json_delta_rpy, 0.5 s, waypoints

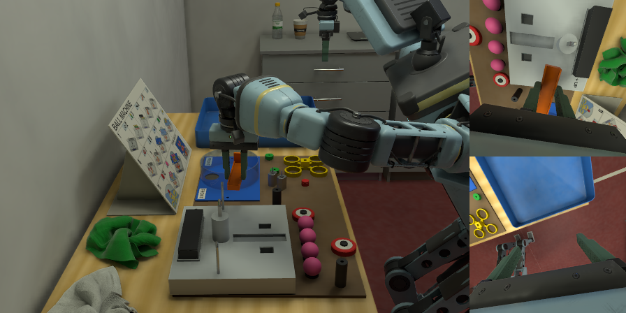R 380 -486 294, 0 0 -100, 0 -100 0, 110. L 590 249 181, 1 -1 -100, 100 3 0, 28. Base. Camera 408 1302 728, 15 -89 -42, -99 -16 -3

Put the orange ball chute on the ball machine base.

{"right": {"position": {"x": 0.3, "y": 0.0, "z": -0.1}}, "left": {"position": {"x": -33.6, "y": 29.6, "z": -5.9}, "rotation": {"roll": 0.2, "pitch": 0.5, "yaw": 34.2}, "grip": 0.21}}
